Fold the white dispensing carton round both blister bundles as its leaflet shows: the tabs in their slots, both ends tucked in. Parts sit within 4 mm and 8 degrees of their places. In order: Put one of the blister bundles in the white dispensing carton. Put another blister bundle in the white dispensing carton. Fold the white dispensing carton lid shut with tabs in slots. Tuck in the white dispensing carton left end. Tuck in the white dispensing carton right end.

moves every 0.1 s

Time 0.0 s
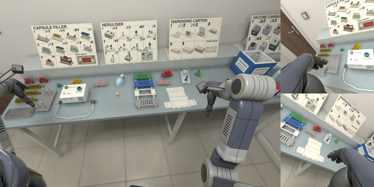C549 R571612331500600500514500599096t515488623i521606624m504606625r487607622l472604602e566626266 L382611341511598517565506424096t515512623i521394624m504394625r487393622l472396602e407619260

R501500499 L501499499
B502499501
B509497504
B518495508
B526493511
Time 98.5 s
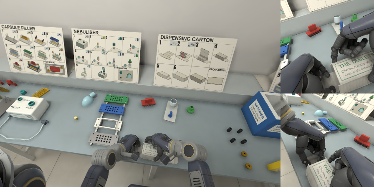C549 R516668302464592488456494589051t516502624i515592625m506543574r490540566l479539559e550631209 L500674305540591492480501402012t516472624i515434625m506456574r490460566l479461560e454624209

R499501499506499493500i501494501
R499502500506499493500 Lt493503501
R499502500506499493500t494503500
R500502500505499493500e497496491 Li499499501
R500502500503499496500 Li500499501
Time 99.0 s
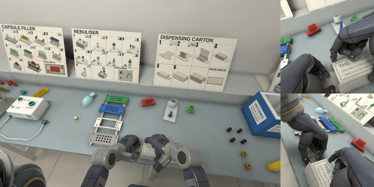C549 R516668302478598498454491588052t516501624i515592625m506543574r490540566l479539559e550629205 L500674305540591492480500402011t516471624i515435625m506456574r490460566l479461560e454624209

Rt494504500
hold
Rt494505500i502493501
hold
R501501501498499500500 Li500498500
R501501502496499501500 Lt493504501
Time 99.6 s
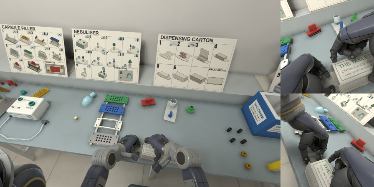C549 R516668302479598497454492589051t516502625i515592626m506543574r490540566l479539559e550629205 L500674305540591492480500402011t516471624i515435625m506456574r490460566l479461560e454624209

R501501502497500501500i501493500
R501501501498500500500t495505500 Li499498500
Li499500500
hold
Rt496505500 Lt493505501i500501500
R501502500i501492501
R500503500
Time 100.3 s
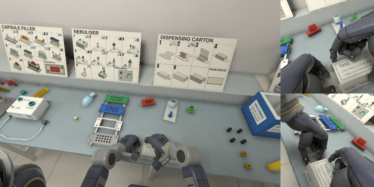C549 R516668302478597495455494589051t515502625i515592625m506543574r490540566l479539559e550630206 L500674305540591492480500402012t516472625i515434625m506456574r490460566l479461560e454624209

R500504500500499500500
R500504500
R500504501t497504500
hold
hold
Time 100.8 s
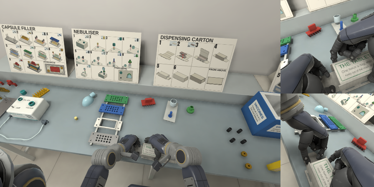C549 R516669302478597496455494589051t515502624i515591625m506543574r490540566l479539559e550630206 L500674305540591492480500402011t516471625i515434625m506456574r490460566l479461560e454624209

R503502500499503502500t497505500 Lt492506500
R507502499498509504500
R511502498497516506500
R514501497497522509500t499505500i500493500
R515500497496526511500t501511500i500489500m500500498r500501498l500500499
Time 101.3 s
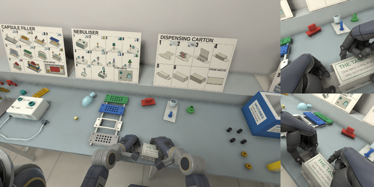C549 R520670300466594499483494598043t514507624i516586626m506543574r490540566l479539559e545626200 L500674305540591492480500402012t516472624i515435625m506456574r490460566l479461560e454624209

R516500496496528511500t502518499i500484499m500500497r500500497l501500497 Li500499500
R515500496496527510500t501512500i500489500m500500497
R513500497497523508500t499508500m500500497r500500497
R509500499498513504500t499512499i501485499m500500497r500500497l501501498
R505500500499504501500t498513498i501484498m500500497l501501498 Lt492505501
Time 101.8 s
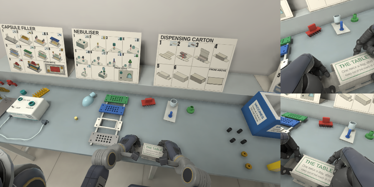C549 R526669299454588510521500598034t517513625i516582626m506544570r490540562l479539556e535619192 L500674305540591492480500402012t516472624i515434625m506456574r490460566l479461560e454624209

Rt498521496i501477496m500500497r500500497l500500498
Rt498521496m500500497l500500498 Li499499501
Rt498523496i501477496m500500497r500501497l500500498
Rm500500497l500501498
R502501502r500501498 Li499499500
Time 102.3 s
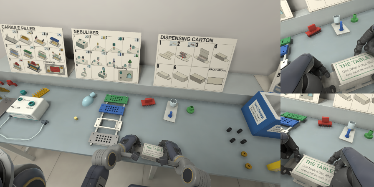C549 R526670299454588510522500598034t516513625i516580626m506544564r490541558l479540552e535619191 L500674305541591492480501402012t516472624i515435626m506456574r490460566l479461560e454624209

hold
Rm500501499r500501499l500501499
hold
Li499499500
Rt497523496m500501499r500501499
L501511498
L501507498t491506500
L500501497
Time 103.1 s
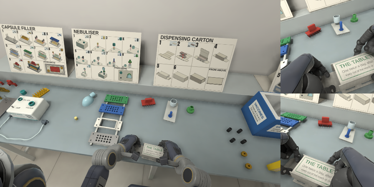C549 R526669299454588510522500598035t516513625i516580626m506545562r490542556l478541551e535619192 L501674305540591492480500402012t516471624i515434625m506456574r490460566l479461560e454624209

L500496498i499499500
L499492499500501501500t497499501i500503500
R500502500 L495490501499504505500t505489498i501509498m500501499r500500499l500500499
L488491503499508510500t508475493i504521493m500500497r500500497l500500497
L484495504498511512500t505492499i501504499m500501500r501500500l501500500
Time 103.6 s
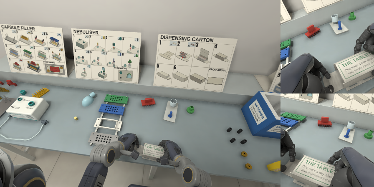C549 R526669299454588510522500598035t514513625i515580626m506545562r490542556l478541551e534619191 L497671304532594488473497404000t513465623i516443624m506456573r490460565l478461559e453625211

L483499505497513513500t503490497i501507497m500500498r500500499l501500499
L485503505498512512500t500508503i498492503m500500502r500500502l500500501
L488506504498509510500t500508502i498492502l500500501
L496508501499505508500
L503509499501502505500i499496501
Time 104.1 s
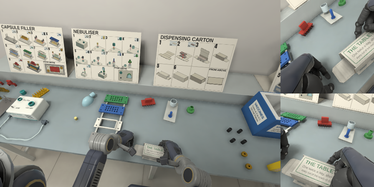C549 R526669299454588510522500598035t514513625i515580626m506545562r490542556l478541551e535619191 L489672306510598481458487410003t515466624i516440624m506456574r490460566l479461559e451630220

L506507498502501503500
L504504498500500500500
L503501499497499495500
L501501500495498490500
L499501501494497485500
